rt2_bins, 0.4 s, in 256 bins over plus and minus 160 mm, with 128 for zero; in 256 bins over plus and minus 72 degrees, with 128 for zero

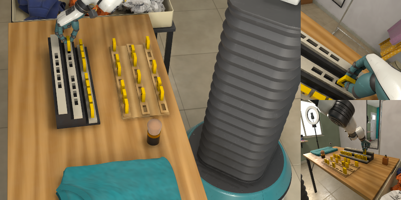R 338 -672 111, 3 0 -100, 64 -77 2, 6, tips 15 36 124, 23 57 125, 6 58 125, -10 42 56, -22 42 51. Base. Camera 1541 267 1322, -64 -30 -71, -48 87 6

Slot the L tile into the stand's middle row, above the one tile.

0 128 128 122 129 126 126 255 128 128 128 128 128 128 128 128 128 128 128 128 128 128 128 128 128 128
